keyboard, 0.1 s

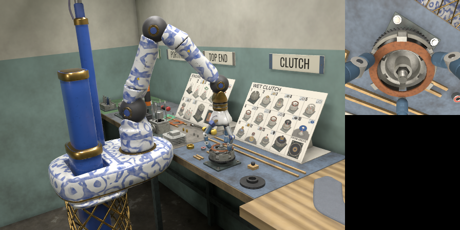R 164 492 1271, 0 100 0, -51 0 86, 83, tips 0 -48 146, 43 25 147, -44 25 146. Base. Camera 580, -2 27 96, 100 8 0

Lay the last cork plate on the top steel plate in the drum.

> f1 x15
